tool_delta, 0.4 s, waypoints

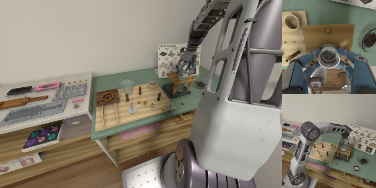R 298 335 588, 0 100 0, 95 0 31, 42, tips 19 -28 146, 18 29 146, -18 30 146, -18 -29 146. Head -18 43. Camera 1313, 0 68 74, 100 0 0

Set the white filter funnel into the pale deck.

R500500524500500500485t500515496i500476493m500476493r500524493 E499500
